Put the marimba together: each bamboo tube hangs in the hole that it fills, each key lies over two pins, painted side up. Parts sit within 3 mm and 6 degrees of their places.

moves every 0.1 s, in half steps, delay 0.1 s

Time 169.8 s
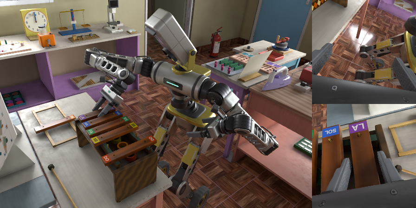C532 R439663484439567458443499582049e424625560 L549661462436552557565497576110e629680460

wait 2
R500482500
R494468503e503480512
R470464516
R439472532
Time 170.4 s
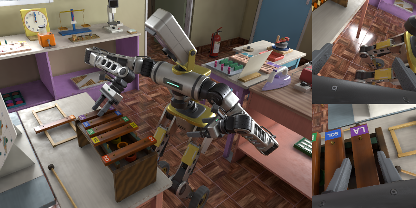C532 R438658484439567458442499582049e424623564 L549662462436552557565497576110e629681460

R419486544500498500500
R411500547
R409510548
R409518548
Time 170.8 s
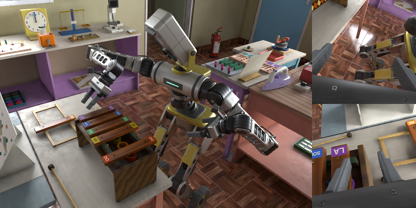C532 R421656493440567457442499581049e423629583 L549661462436552557565497576110e629681460

R411528547500498500500e514528581
R413536549
R417542547
R421550544
